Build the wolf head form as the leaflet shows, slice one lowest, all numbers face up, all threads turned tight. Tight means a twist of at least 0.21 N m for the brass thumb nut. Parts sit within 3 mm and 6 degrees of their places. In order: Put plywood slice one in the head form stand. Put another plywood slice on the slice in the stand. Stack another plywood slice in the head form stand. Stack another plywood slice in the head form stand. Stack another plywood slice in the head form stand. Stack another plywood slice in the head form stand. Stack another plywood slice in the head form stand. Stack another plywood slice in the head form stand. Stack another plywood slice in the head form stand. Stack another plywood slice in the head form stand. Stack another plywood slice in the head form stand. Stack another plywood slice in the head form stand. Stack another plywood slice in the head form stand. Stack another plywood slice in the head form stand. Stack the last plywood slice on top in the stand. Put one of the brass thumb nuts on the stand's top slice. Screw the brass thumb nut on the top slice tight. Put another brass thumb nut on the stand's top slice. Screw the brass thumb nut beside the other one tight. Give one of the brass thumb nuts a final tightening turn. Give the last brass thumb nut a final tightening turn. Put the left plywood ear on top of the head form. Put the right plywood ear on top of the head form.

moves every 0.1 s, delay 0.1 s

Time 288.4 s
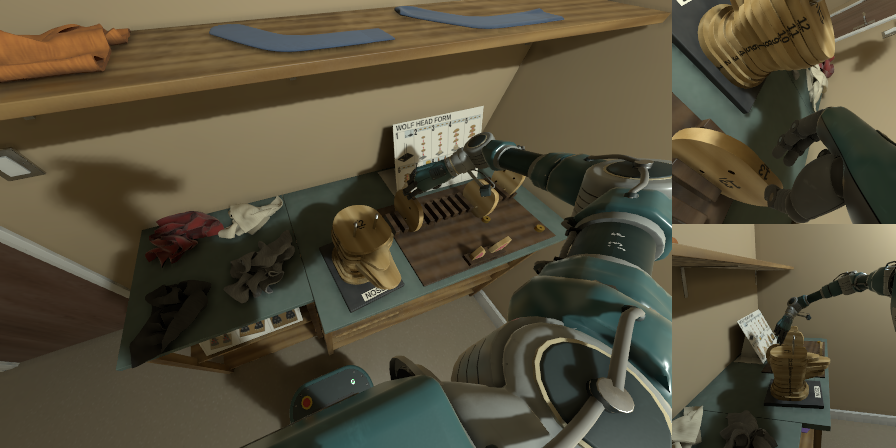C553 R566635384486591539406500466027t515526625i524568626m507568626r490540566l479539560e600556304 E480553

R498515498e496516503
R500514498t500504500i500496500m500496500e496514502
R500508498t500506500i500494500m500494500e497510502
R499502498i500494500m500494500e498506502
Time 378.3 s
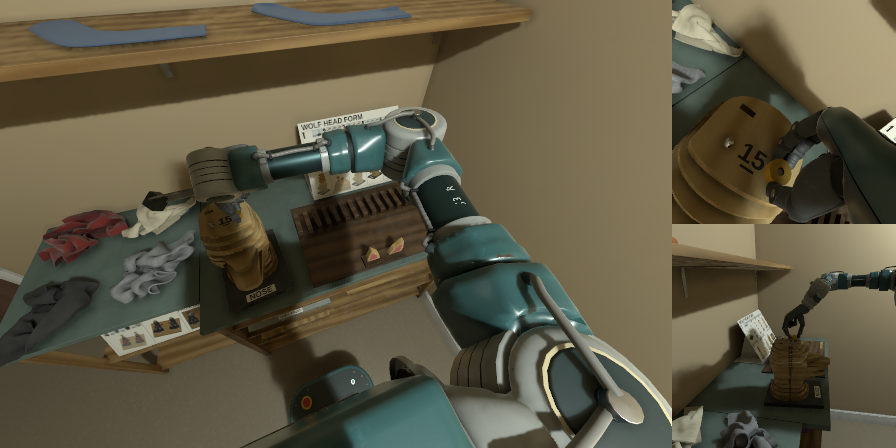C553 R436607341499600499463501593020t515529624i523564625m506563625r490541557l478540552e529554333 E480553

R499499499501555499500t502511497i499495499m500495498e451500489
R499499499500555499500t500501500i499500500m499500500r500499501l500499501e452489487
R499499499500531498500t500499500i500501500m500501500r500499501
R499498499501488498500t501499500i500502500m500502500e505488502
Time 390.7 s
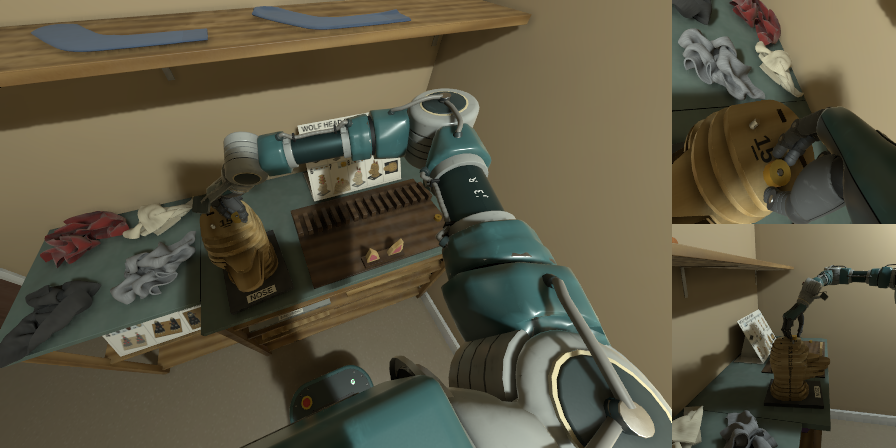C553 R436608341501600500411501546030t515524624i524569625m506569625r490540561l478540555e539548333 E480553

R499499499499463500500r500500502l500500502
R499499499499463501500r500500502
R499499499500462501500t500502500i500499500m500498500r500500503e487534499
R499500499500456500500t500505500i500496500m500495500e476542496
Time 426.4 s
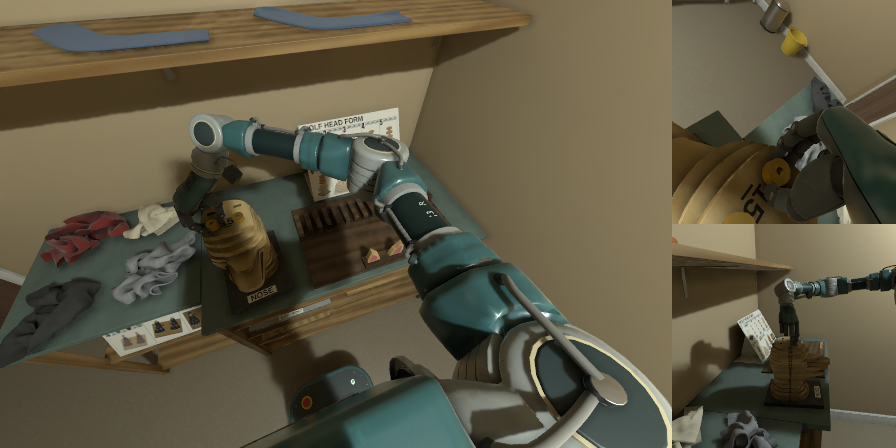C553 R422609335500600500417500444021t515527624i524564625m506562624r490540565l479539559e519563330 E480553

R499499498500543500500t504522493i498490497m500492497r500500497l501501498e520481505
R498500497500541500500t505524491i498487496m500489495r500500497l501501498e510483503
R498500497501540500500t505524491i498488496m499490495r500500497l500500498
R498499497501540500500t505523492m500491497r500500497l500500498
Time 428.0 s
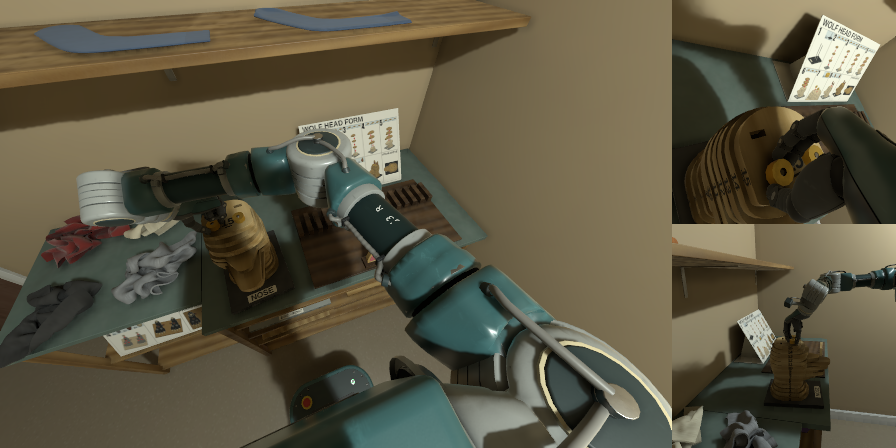C553 R422610335500600499536501593023t513527624i524565625m506566625r490541557l478541551e495556322 E480553

R501499499500446501500t500498500m500501499r500499500
R501499499500446501500i500500501m500501500
R500499499500446500500t500499500i500499500
R500499499500447500500e539502509
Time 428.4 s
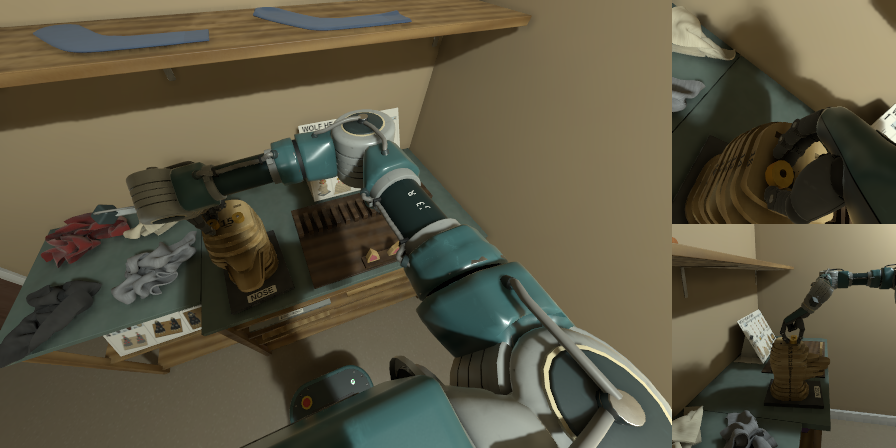C553 R422609335500600500471500596028t514525624i524568625m506566624r490541557l478541551e512553330 E480553

R500499499499449501500
R500500499499453501500i500501500m500502500r500500502l500500502
R499500499500458501500i500502501m500502501r500501505l501499503
R499499500500461501500m500502501r500500505l501498504
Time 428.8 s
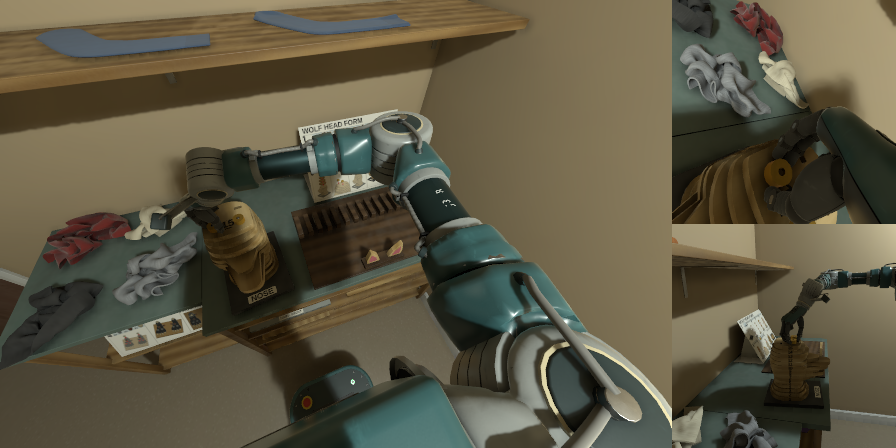C553 R422611334501600500409501541028t514524624i524567625m506567624r490540557l478541552e526556332 E480553

R499499500499462501500l501499505
R499500499499462501500t501500500i500501500m500501500r500500502
R499500499500459501500t501505500i500495500m500495500r500500504l500500504
R499500499500455500500l500500502
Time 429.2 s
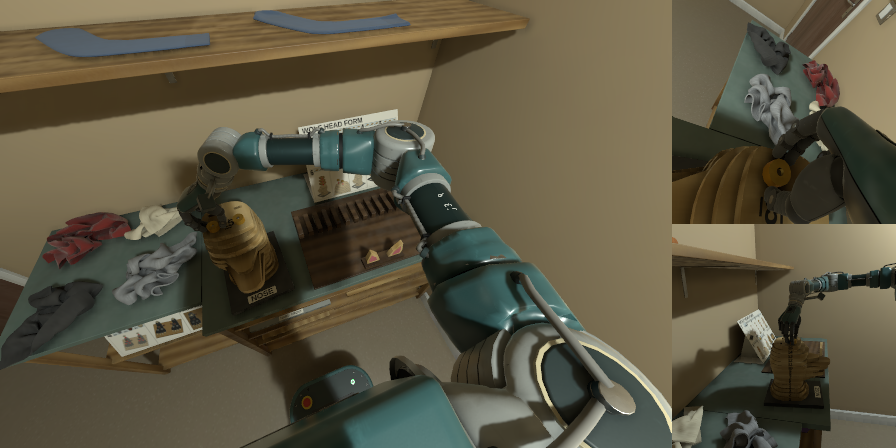C553 R422611335500600500401500486030t515524624i524569626m506569625r490540563l479539557e526560332 E480553

R499499498500458500500i500495500m500495500
R499499497500474501500t500501500i500498500m500499500
Rt501512497i499493498m500496498r500500498l500500499
Rt501524492i499490496m499491495r500500497l501500497
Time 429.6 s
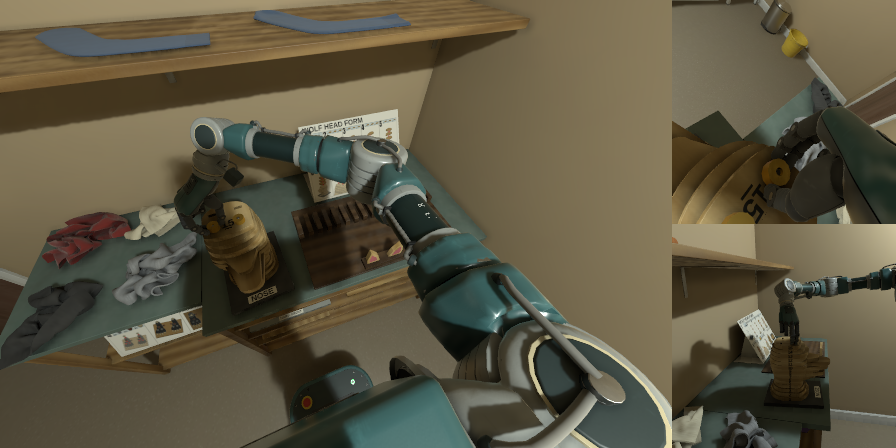C553 R422611334499600500423499437023t516526625i524565626m506564625r490540566l478539560e517565329 E480553

Rt501519494i499491497m500493497r500500497
R499500498500506499500i499490497m500492497r500500497l501501497
R499500498501523499500t501519494r500500497
R500500499501539499500r500500497l500500498
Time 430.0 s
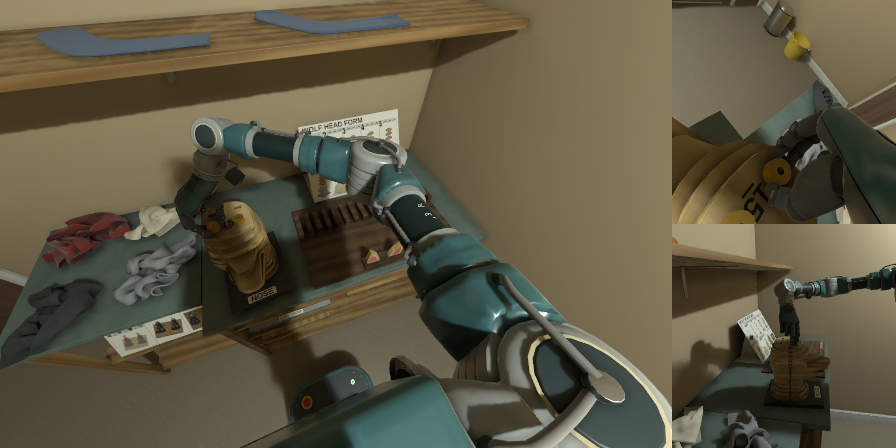C553 R422611334499600500421499438020t515528624i524564625m506563624r490540562l479540556e517565329 E480553

R500499499500543500500t503519495m499493498r500500497l500500498e526487506
R500500499500542501500t504520494i498490497m499492497l500500498
R499500498500541500500t505523493i497489497m499490496r500501497l500501498e511493502
R499500498500542500500t505522493m500491497l500501498e502505500
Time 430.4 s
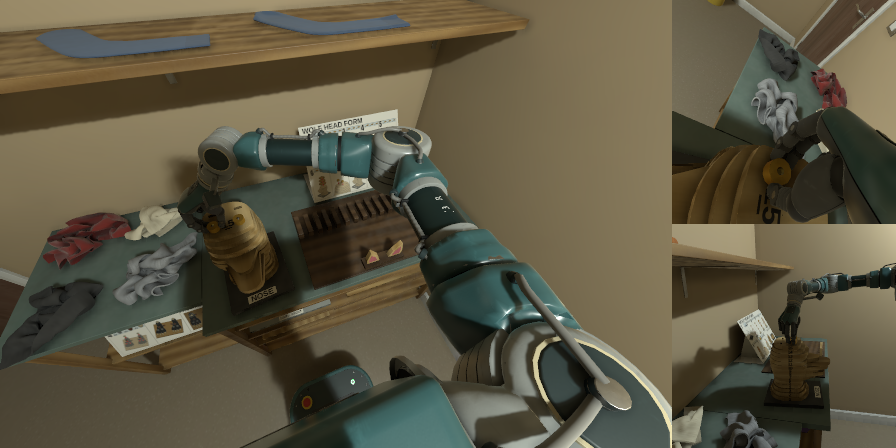C553 R422611335500600500400500492019t513529624i525564625m506562625r490540559l479540554e527560332 E480553

R499500498500543500500t505520494i498489497m500492497l500501498
R499500498501547500500t505518494i499490497m500493497r500501499
R498500498501552499500t504517495i499491497m500494497l500501499
R498500498500554499500t504516496m500495498r499501499
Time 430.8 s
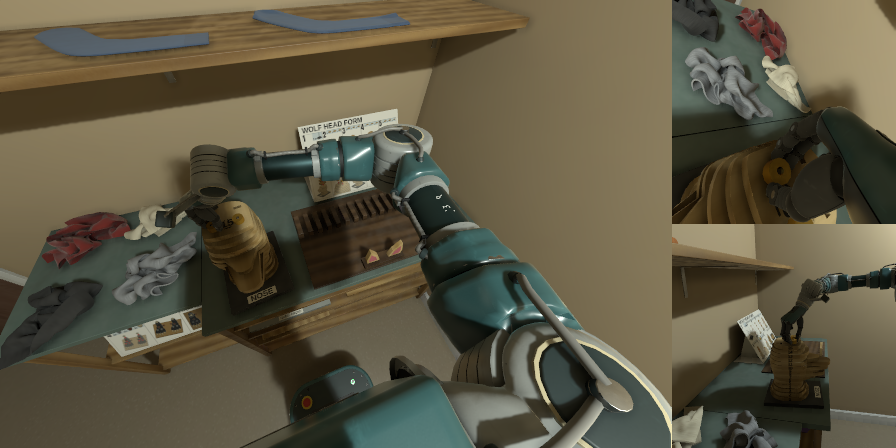C553 R422611334500600500415500553019t514529624i524564626m506562625r490541557l478541551e525560332 E480553

R498499498500555500500t504515496i498492498r499501499
R498499499501555499500i498493498r500501499e453504485
R498499499501555499500e451499482
R498499499500555499500t505516496m500496499r500501500e452491480
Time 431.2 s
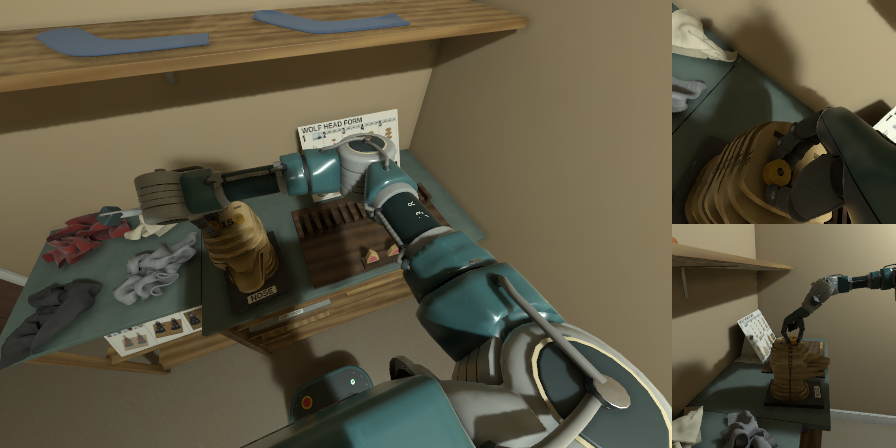C553 R422611335499600500479500598020t513527624i524563625m506562625r490542556l478542551e509563328 E480553

R498499499500554499500t505514496i499494498e454486478
R498499499500540499500t503506499i500497499m500498499e465486482
R498499499500519499500t501500500i500501500m500500499r500499500
R498499500500491499500t501498500i500501500m500500499
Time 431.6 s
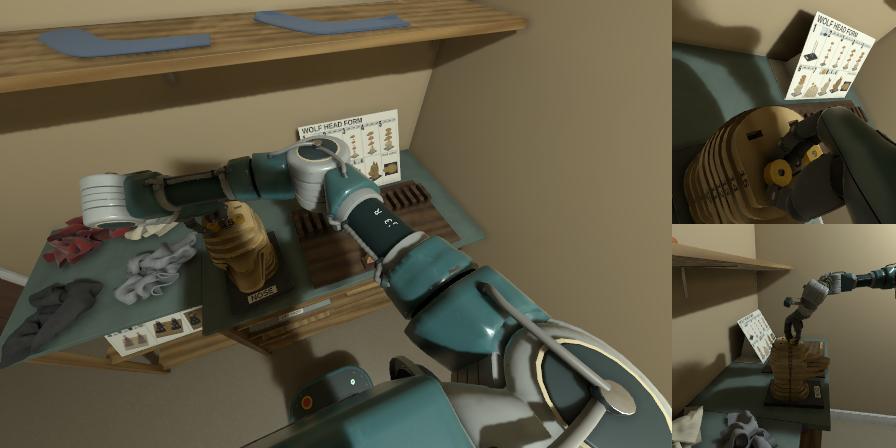C553 R422611335500600500548500588021t512528624i524563625m506563625r490543556l478542551e492558320 E480553

R499499499500464499500t502498500i500502500m500501500
R500500499500450500500t501498500i500502500m500501500e538489521
R502500498499446500500t501497500i500504500m500502500
R502500498499446500500t500497500m500502500e547491519
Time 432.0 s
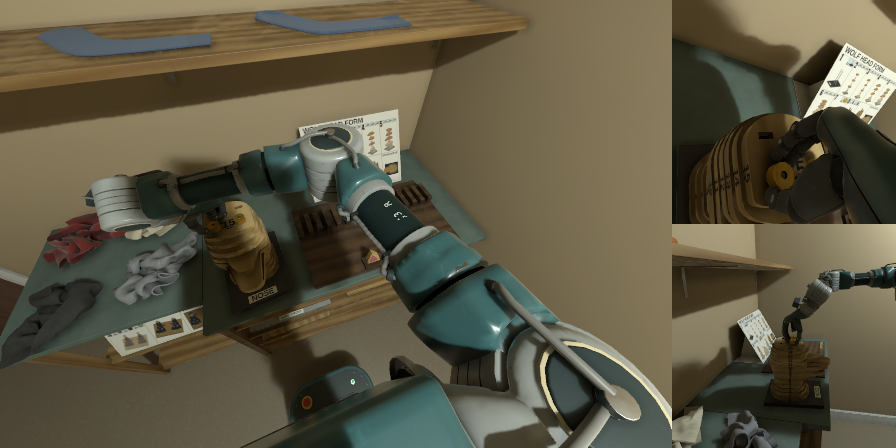C553 R422611335500600500511500599026t513524624i524565625m505565625r490542556l478542551e501556325 E480553

R501500498500446500500
R501499498500447500500t501501500i500501500m500502500r500500503l500498504
R500499499499448500500e537499508
R500500499499451500500t501502500m501502500r500499507l501497504e527493505
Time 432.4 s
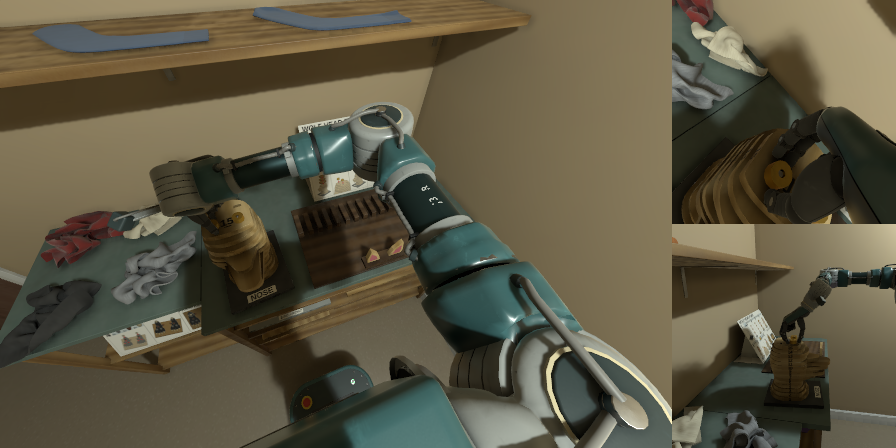C553 R422609334501600501436500577031t513522624i524569625m505567625r490542557l478541552e519552331 E480553

R499500499499457501500l501498503
R499500499499460501500t501501500r500500504l501499503
R499500500499462500500r500500502
R499500500499463500500r500500502l500500502
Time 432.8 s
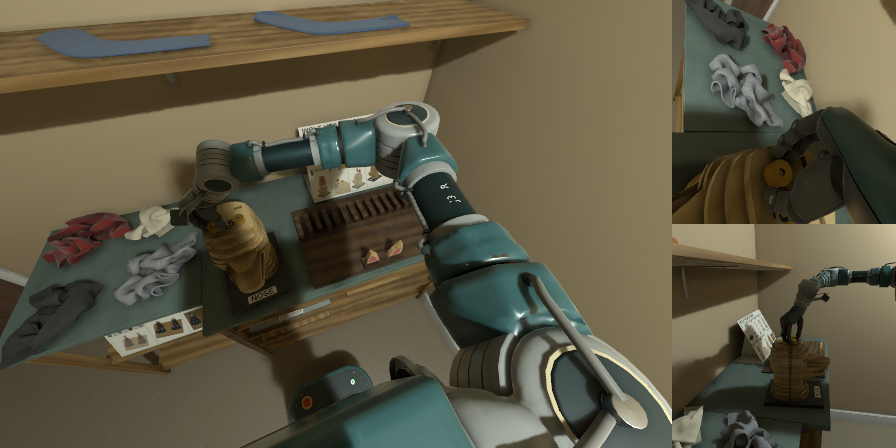C553 R422611334500600501402500521030t514524624i524569625m506569625r490541563l479538557e527552333 E480553

R499500499499462501500t500502500i500498500m500498500r500499502l500501502
R499499498500458501500t500505500i500495500m500495500e481534494
R499499498500454500500t500505500i500495500
R500501498500464500500t500499500i500496500m500495500
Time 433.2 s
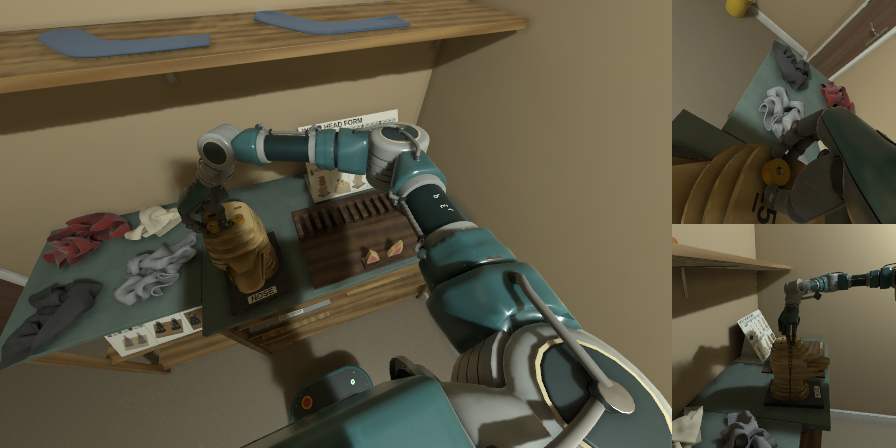C553 R422611335500600500406500465026t515526624i524567625m506567625r490540566l478539559e523562331 E480553

R499500498500482500500t500507498i499497499m500498499
R500500498500508500500t502519494i499493497m500494497r500500497l500500498
R501500499500532499500t503529490i498488496m499491495l501500497
R501499499501543500500r500500497
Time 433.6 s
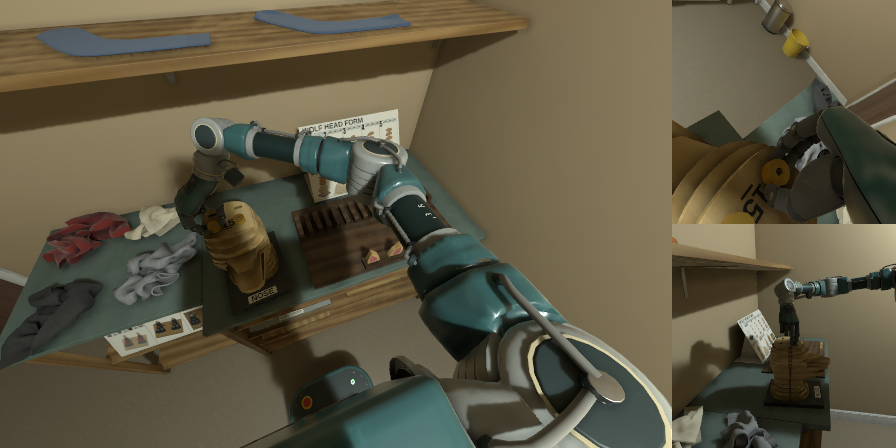C553 R422611334500600500419500442021t515527624i524564625m506563624r490540565l478539559e518565330 E480553

R499499498501543500500t504524492r500500497l501501498e521482506
R499499497500541500500t505525491i498485495m500489496r500500497l501500498e512483504
R498499498500540500500t505524491i498486495m500490496r500500497l500500498e507489502
R498499498501540500500t506523492i498487496m500491497r500500497l500500498
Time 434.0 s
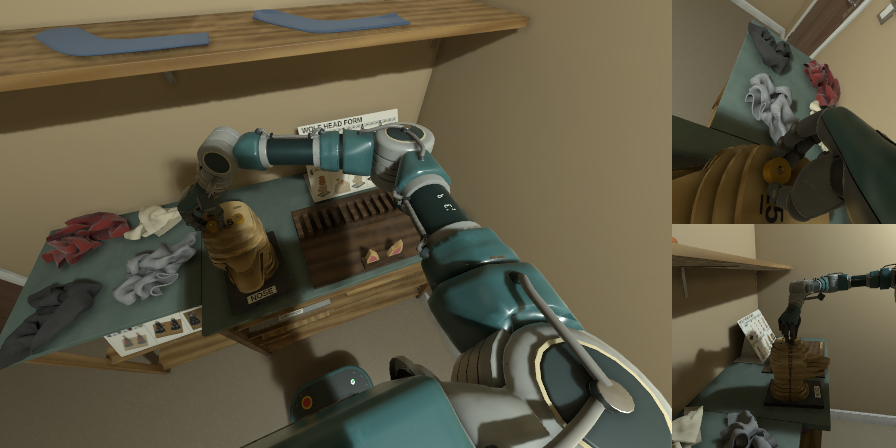C553 R422610335500600500400500500019t513530624i524565625m506563624r490540561l479540556e527559332 E480553

R498499498501541500500t506522492i498488496m500492497l500500498
R498499498501545500500t506521493i498489497m500493497r500501498l500501498
R498499498501550500500t505520494i498490497m500494498l500501498
R497499498501553500500t505519494m500495498r499501498
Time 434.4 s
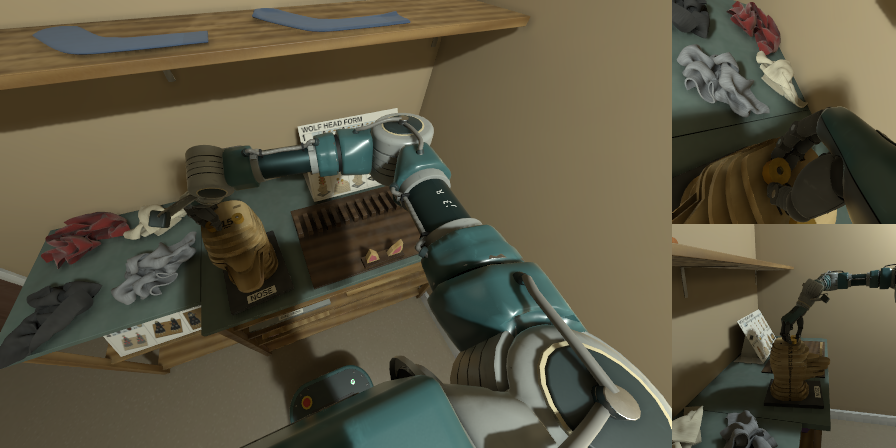C553 R422610335500600500418500557019t514529624i524564625m506562624r490540558l479540553e524556332 E480553

R497499499501554500500r499501499l500501499
R497499499501554499500t505518494i499491497l500501499e452505484
R497499499501555499500t505515496i499493498m500496499r500501499
R497499499501555499500t502506499i499498500m500499500r501500500e453500478
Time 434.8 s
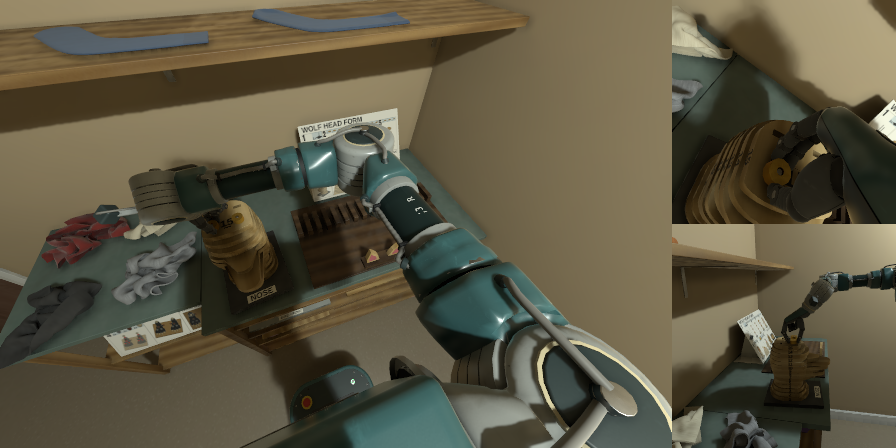C553 R422610335500600500473500596019t513529624i524564625m506562624r490541557l478541551e507558328 E480553

R498499499501550500500t501500500i500501500m500501500r500499500l500499501e459495479
R498499500501515500500t501499500i500502500
R498499500500473499500t502499500i500502500m500501500
R501499499500451499500t501498500i500503500m500501499e539490520
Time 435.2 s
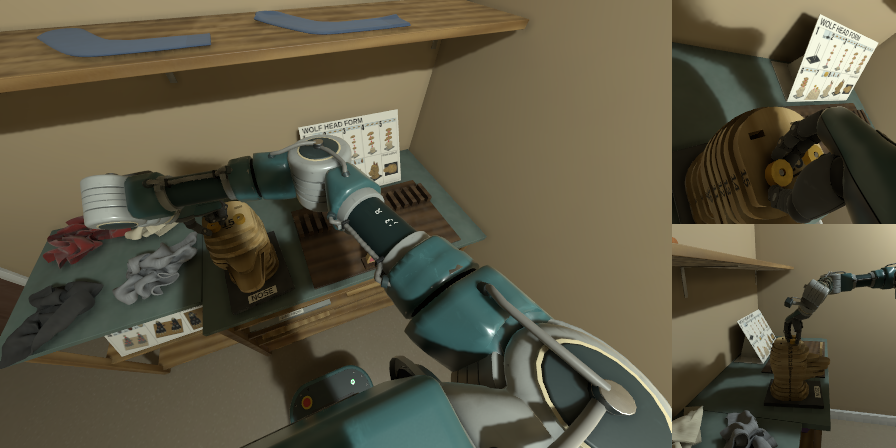C553 R422611335500600500539500592023t512527624i524565625m506565625r490541557l478541552e495559322 E480553

R502499498500446500500t501498500i500503500m500502499
R502499498500446500500t500498500i500502500
R501500499500446500500m500501500
R500500499500446500500m500501501r500500503l501500502
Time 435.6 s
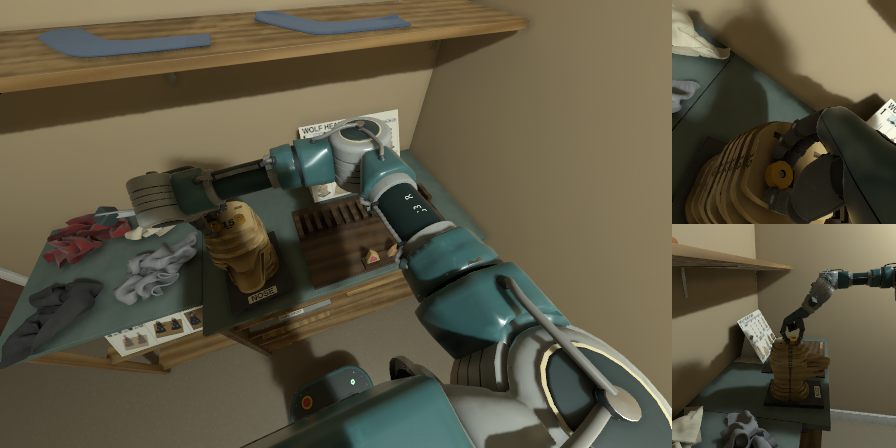C553 R422611334500600500475500597028t513524624i524568625m506567624r490541557l478541552e511556329 E480553

R500500499499447500500t501500500i500501500r500499504l500500503
R500499499499452501500m501502501r500500507l500499503
R499499500499457501500t501501500r500500505l501498503
R499500499500459501500t501501500l501498503
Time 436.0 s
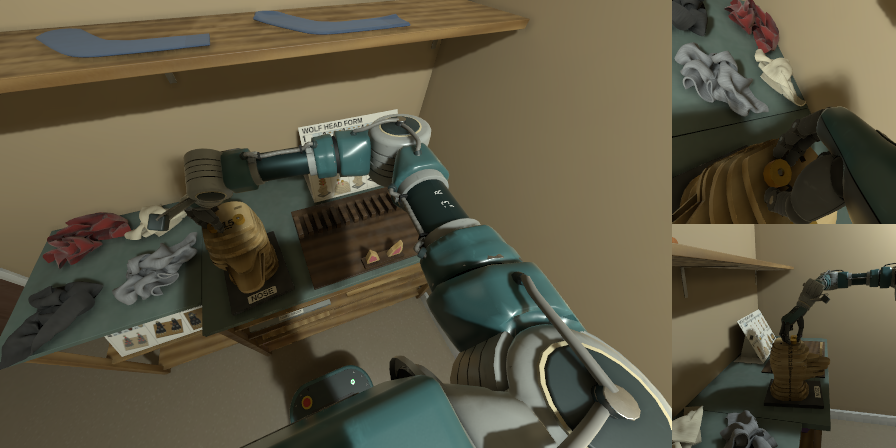C553 R422611334501600500414501551030t514523624i524569625m506568625r490540560l478541554e526557332 E480553

R499500499500460501500r500500502l501499503
R500499499499461500500r500500502
R499499499499460500500t501504500i500496500m500495500l500501502
R499500499500457500500t500505500
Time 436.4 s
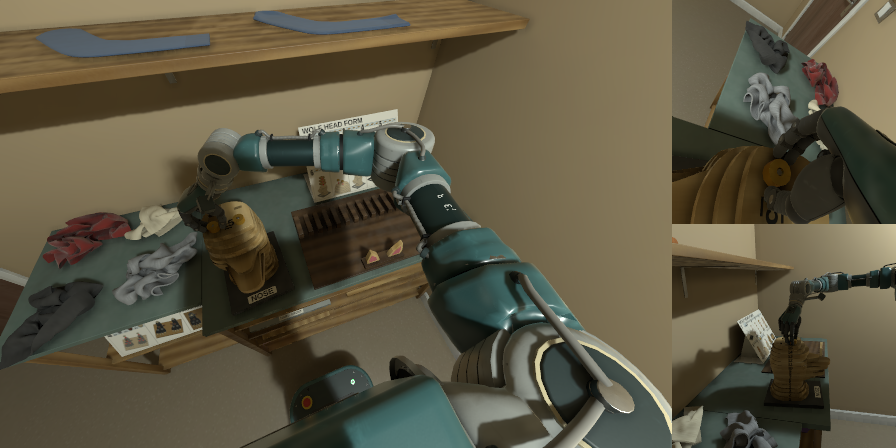C553 R422611334500600501400500494030t515524624i524569625m507569625r490540565l479538558e526560332 E480553

R499500498500457501500t500505500i500496500m500495500
R499499498500472501500t500504499i500499500m500498499
R499499498500489500500t501514496i499494498m499494497r500500498l500500498
Rt502524491i498489496m499490495r500500497
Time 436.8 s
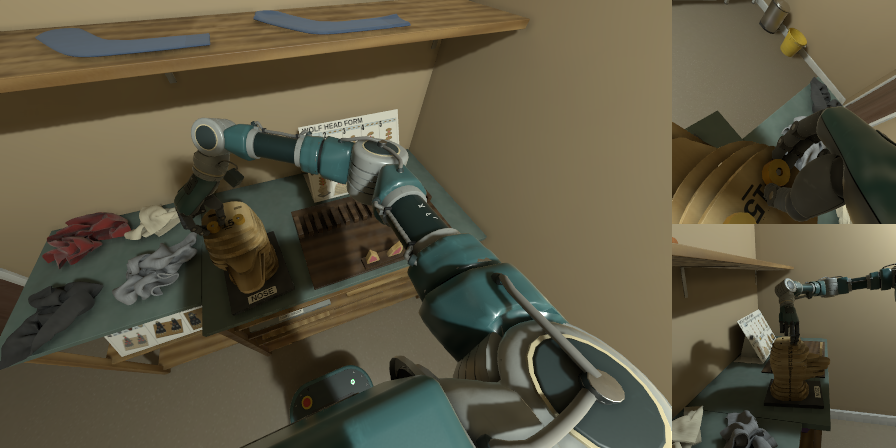C553 R422611334499600500421499439023t515527625i524566625m507564625r490540566l479539559e516565329 E480553

Rt502527490i498487496m499489495r500500497l501500497
R499499498501504500500i499487496m500488495r500500497
R499499498501520500500r500500497l501501498
R499500498501537500500m500489496r500500497l501501498
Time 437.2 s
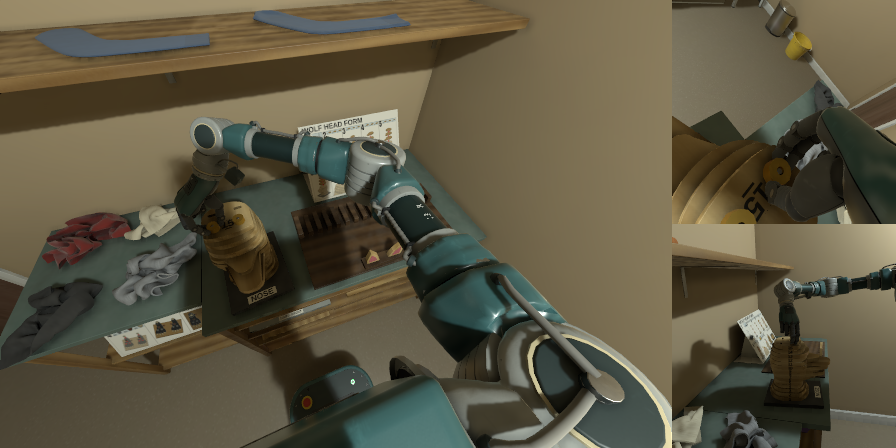C553 R422611334500600500422500437019t516529624i524564625m506562624r490540563l479539556e516565329 E480553

R500500499500543500500t502525491i498489497m499490496r500500497l500500498
R499500498500542500500t502523492i498490497m499491497l500500498e519483505
R499500498500541500500t502522493r500501497l500500498e511486503
R499500499500540500500t502521493i498491497l500501498
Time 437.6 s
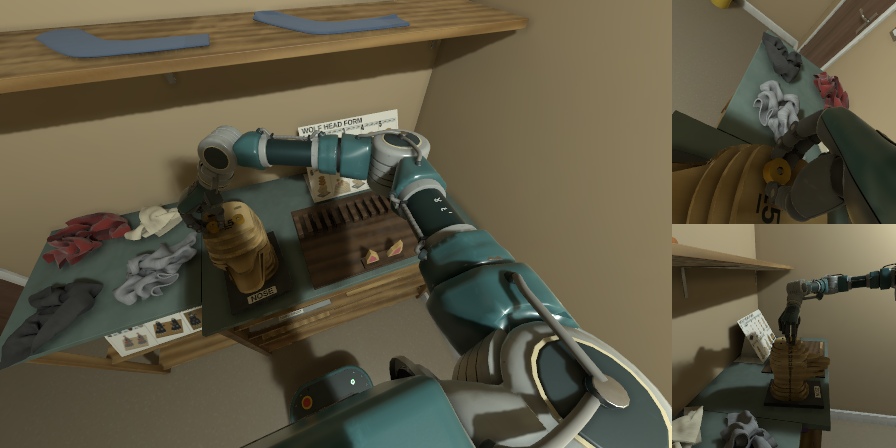C553 R422611335500600500401500489019t515529624i524564625m506563624r490540559l479540554e526561332 E480553

R498500499500540500500t502520494m500492497l500501498
R498500499501543500500t502518494i498492498r500501499
R499500499501547500500m500493497l500501499
R499500499500551500500i499493498r500501499
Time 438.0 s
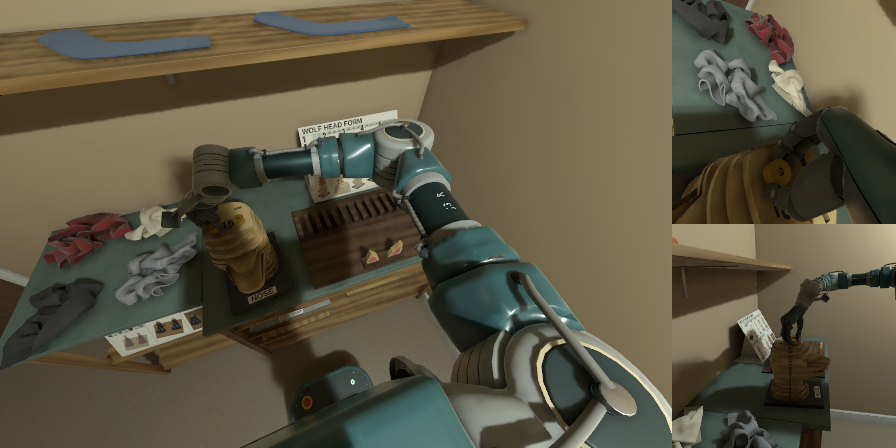C553 R422611334500600500412500547020t514528624i524564625m506562625r490541557l478541551e525558332 E480553

R498500499500553499500r499501499e460502491
R498500500500555499500
R499499500501555499500t504520494r500501499e452503484
R499499499501555499500t505521493
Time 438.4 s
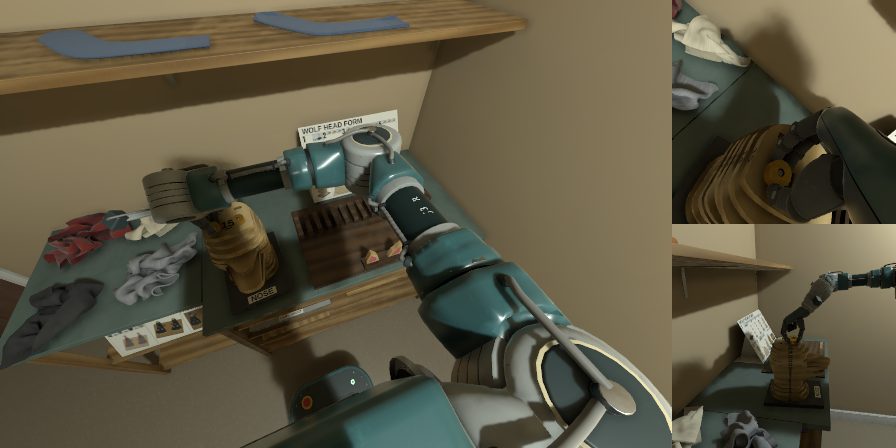C553 R421611335499600499469500595020t513528624i524563625m506562624r490542556l478542551e511560329 E480553

R499499499500555499500e453498478
R499499499500549499500t504514496i499495498m500495498e457491478
R499499499501530498500t501503500i500499500m500498500
R499499499500506499500t500499500i500501500m500499500
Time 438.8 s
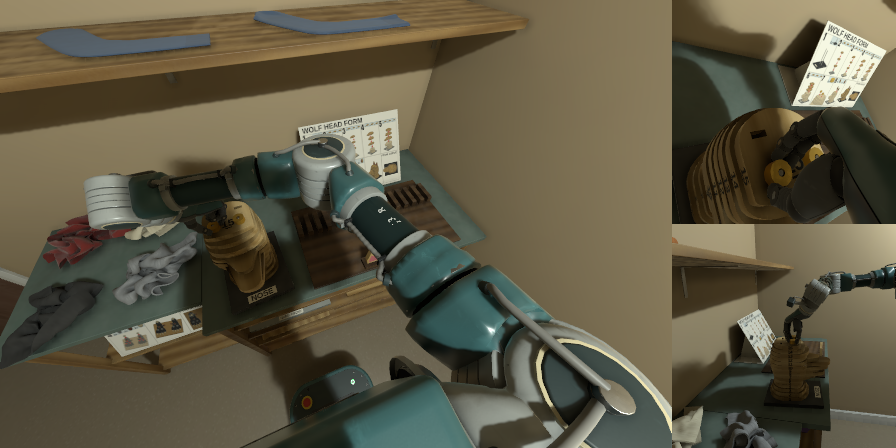C553 R422611335499600500543500590020t512528624i524563625m505563625r490543556l478542551e493559321 E480553

R500499500499477500500t501498500i500501500m500500499e517493511
R500500499499456499500t501498500i500502500m500501499
R501500498500447499500t501498500i500503500m500502499e541489521
R502500498500446500500t500498500
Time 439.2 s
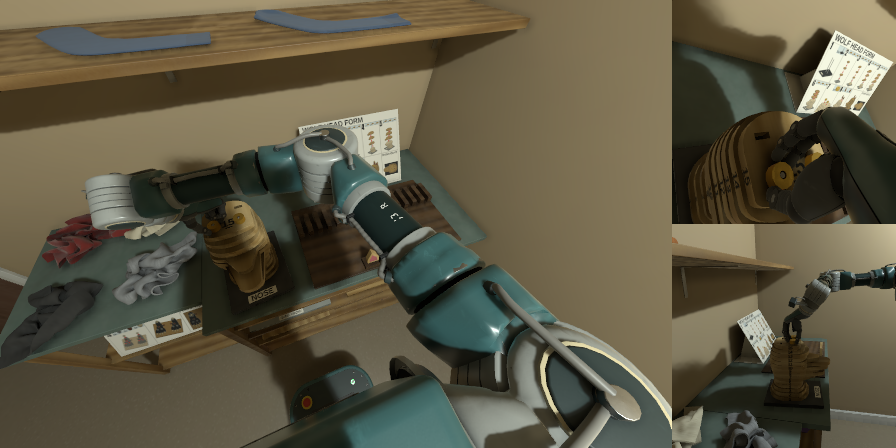C553 R422610335500600500521500598025t513525624i524564625m505565625r490543556l478542551e498555324 E480553

R502499499499446500500e546493517
R502500499499446499500
R501500499499447500500t501500500i500501500m500501500r500499502l500499501
R500500499499449501500m501502501r500497503l500498504e534497507
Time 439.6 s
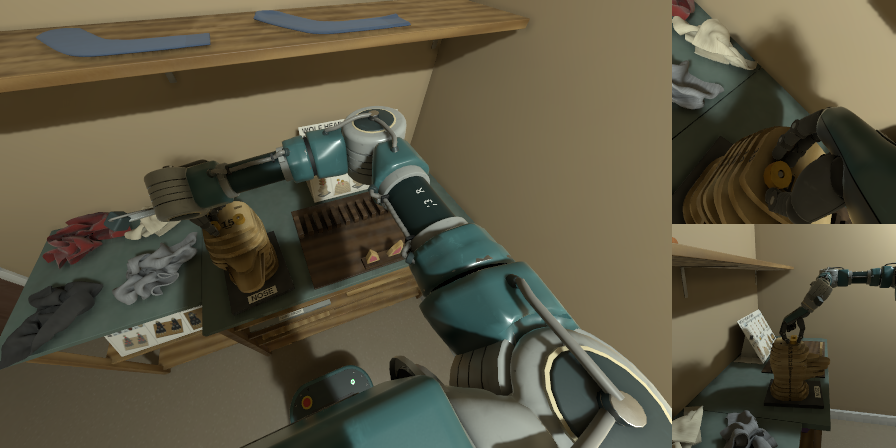C553 R422611335501600500444500583028t513523624i524567625m505567624r490543556l478542551e516553331 E480553

R500500499500454501500t502501500i500502501r500498506l501497504
R499499499500459501500r500499504l501499505e513498502
R499500499499461500500m500501500
R499500500499462500500r500500502l500500503
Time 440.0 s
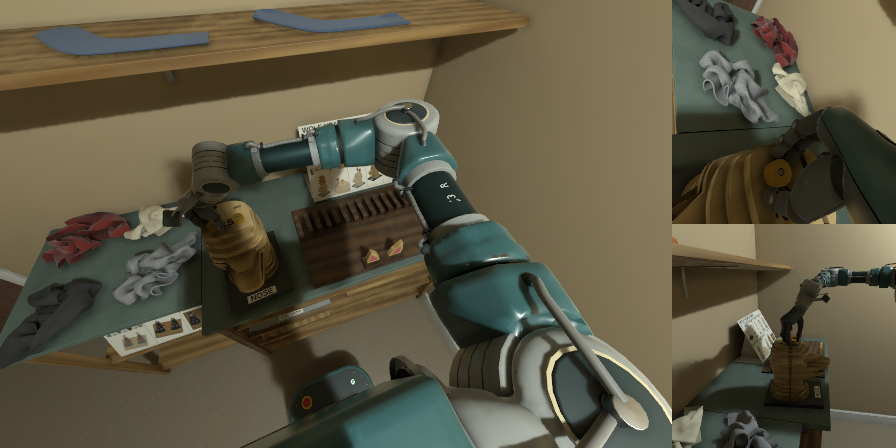C553 R422611334500600501404500529030t514524624i524569626m506569625r490540561l479539555e526551332 E480553

R500500500499462500500r500500502
R499499499499460500500t500504500i500494500m500496500r500500504l500500502e485528496
R499499498500456500500
R499500498500458501500t500504500m500496500
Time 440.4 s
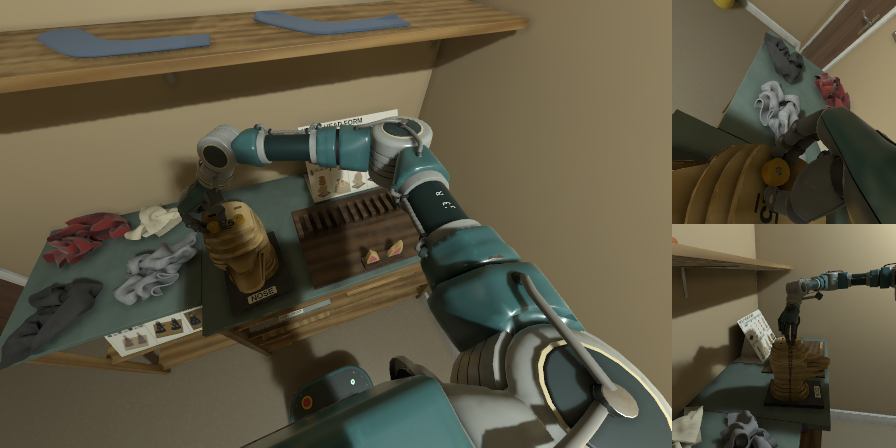C553 R422611335500600500404500473028t515525624i524568626m506568625r490540564l478539558e524559332 E480553

R499500498500473501500t500502500m500500499
R500500498500494500500t501513497i499492498m500496498r500500499l501500499
R501500499500520499500t502524492i498488496m500491496r500500497l501500497
R500500499500538499500t502528490i498486495m500489496
